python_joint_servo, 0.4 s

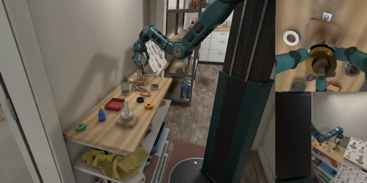R joints 75 33 84 8 -78 169, 234 -511 1035, 0 0 -100, -46 89 0, 46, tips 0 -31 153, 27 16 153, -27 16 153. Torso joints 811. Base. Camera 756 523 1381, -39 -82 -43, -90 44 -3
arm.servo_j([1.307, 0.571, 1.473, 0.143, -1.356, 2.941])
arm.gripper.move(0.046)
arm.move_thumb(0.000, -0.031, 0.153)
arm.move_index(0.027, 0.016, 0.153)
arm.move_middle(-0.027, 0.016, 0.153)
torso.move(0.811)
base.move(0.000, 0.000, 0.000)

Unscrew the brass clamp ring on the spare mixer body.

arm.servo_j([1.390, 0.651, 1.329, 0.566, -1.547, 2.268])
arm.gripper.move(0.028)
arm.move_thumb(0.000, -0.009, 0.143)
arm.move_index(-0.002, -0.001, 0.137)
arm.move_middle(0.000, -0.001, 0.138)
